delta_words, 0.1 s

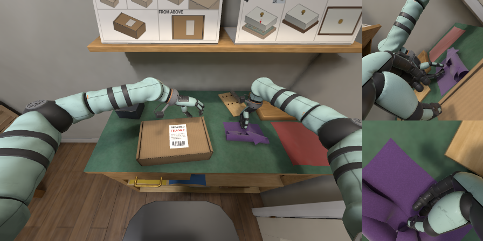R 324 509 356, -6 64 -77, 4 77 63, 9, tips 13 29 105, 18 51 105, 4 51 105. L 60 392 339, 39 92 2, -92 39 -3, 29, tips 12 -19 104, 18 -60 105, 3 -60 105. Base. Head 0 43. Camera 536, 0 79 62, 100 0 0

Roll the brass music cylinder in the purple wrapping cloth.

R right 1 up 7 away 6 tipaway 5 open 6t500498499i500501500m500501500 L right 0 tipaway 0 open 1t500499500i500501500m500500500 B500500500 E499500
